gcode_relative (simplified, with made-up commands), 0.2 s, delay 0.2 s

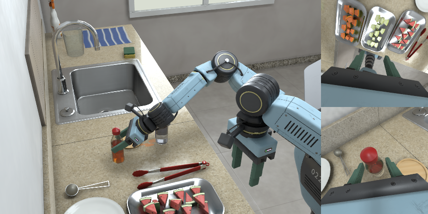R 641 -403 1033, 71 -28 -64, -37 -93 0, 62. L 413 73 1270, 0 2 -100, 15 -99 -2, 56. Camera 772 580 1841, -24 -80 -55, -96 29 0

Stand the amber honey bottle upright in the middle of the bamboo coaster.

T1 G91 G1 X1.1 Y0.0 Z-0.7
